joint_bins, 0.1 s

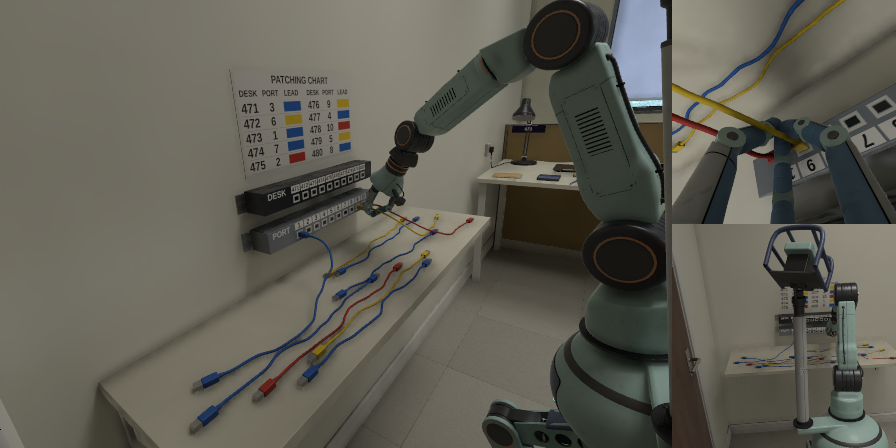R joints 12 5 109 18 22 -49, 539 -89 114, 54 -2 -84, 77 40 49, 0, tips 0 -11 148, 6 0 143, -7 2 145. Torso joints 125. Base. Camera 42 728 413, 57 -75 -33, -80 -59 -6

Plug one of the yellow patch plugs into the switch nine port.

128 128 128 128 128 128 18 128 128 128 128 128 128 128 128 128 128 128 128 128
